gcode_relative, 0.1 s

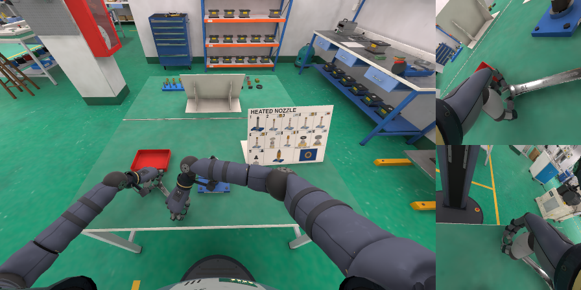R 346 142 30, 0 0 -100, -85 52 0, 20, tips 15 28 124, 24 63 125, 6 64 125, -10 42 56, -22 42 51. L 482 294 14, 3 -2 -100, -90 44 -3, 24, tips 16 -20 107, 17 -73 107, 7 -45 63, -10 -43 56, -22 -42 51. Base. Head 0 48. Camera 129 1 685, 67 0 -74, 0 -100 0

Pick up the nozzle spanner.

T1 G91 G1 X0.0 Y-0.1 Z11.1 A0.0 B0.0 C0.0 S4.9
T2 G91 G1 X1.0 Y0.0 Z11.1 A0.0 B0.0 C0.0 S8.6
